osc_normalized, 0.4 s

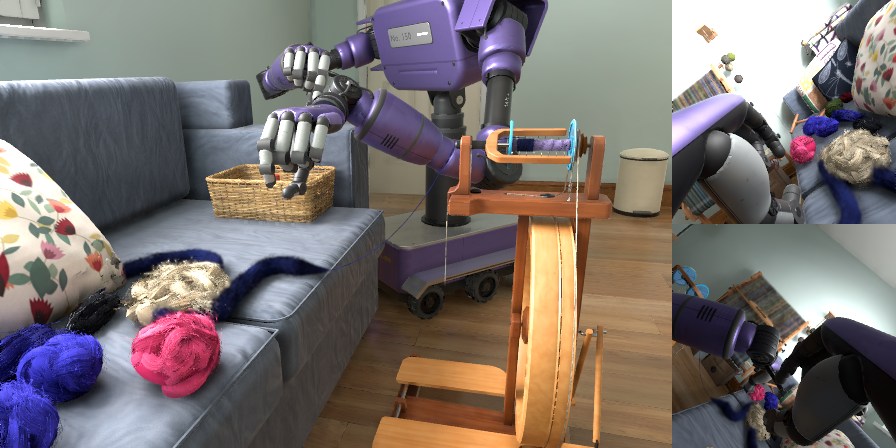R 701 259 807, 41 54 -74, 16 76 64, 27, tips 26 45 217, 35 120 220, 4 76 129, -17 71 116, -37 68 104. L 942 620 659, 42 35 -84, -63 -56 -54, 33, tips 27 -41 201, 27 -123 204, 11 -76 130, -17 -71 115, -37 -68 104. Camera 1267 1570 885, -41 -86 -29, -90 44 -4

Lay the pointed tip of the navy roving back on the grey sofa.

[0.000, 0.000, 0.000, 0.000, 0.000, 0.000, 0.69, 0.000, 0.000, 0.000, 0.000, 0.000, 0.000, 0.000, 0.000, 0.000, 0.000, 0.000, 0.000, 0.000, 0.000, 0.000, -0.201, 0.010, 0.170, 0.045, -0.063, 0.045, 0.61, 0.000, 0.000, 0.000, 0.000, 0.000, 0.000, 0.000, 0.000, 0.000, 0.000, 0.000, 0.000, 0.000, 0.000, 0.000]
